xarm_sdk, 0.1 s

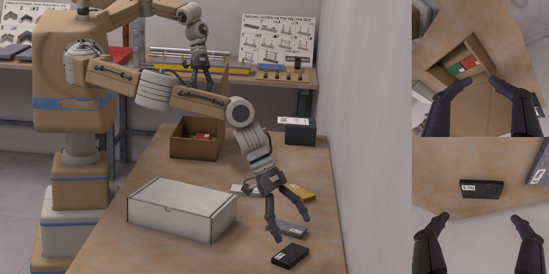R 526 -666 88, 40 -41 -82, 72 70 0, 118, tips 0 -67 146, 0 67 147. L 444 243 159, 7 -41 -91, 74 63 -23, 30, tips 0 24 146, 0 -23 147. Base. Camera 95 -1942 786, 15 93 -34, 99 -15 3
right.set_servo_cartesian([525.6, -666.0, 87.8, -180.0, 35.1, 134.1])
right.set_gripper_position(792)
right.move_thumb(0.0, -67.5, 146.0)
right.move_index(0.0, 66.7, 146.6)
left.set_servo_cartesian([443.5, 242.9, 158.6, -165.9, 20.5, 135.2])
left.set_gripper_position(201)
left.move_thumb(0.0, 23.6, 145.7)
left.move_index(0.0, -22.8, 146.5)
base.move(0.0, 0.0, 0.0)

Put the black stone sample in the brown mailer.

right.set_servo_cartesian([525.9, -665.0, 57.3, -179.9, 35.0, 134.2])
right.set_gripper_position(793)
right.move_thumb(0.0, -67.4, 146.0)
right.move_index(0.0, 66.9, 147.0)
left.set_servo_cartesian([443.5, 242.9, 158.6, -165.9, 20.6, 135.2])
left.set_gripper_position(205)
left.move_thumb(0.0, 23.8, 145.7)
left.move_index(0.0, -23.2, 146.6)
base.move(0.1, -0.1, 0.0)
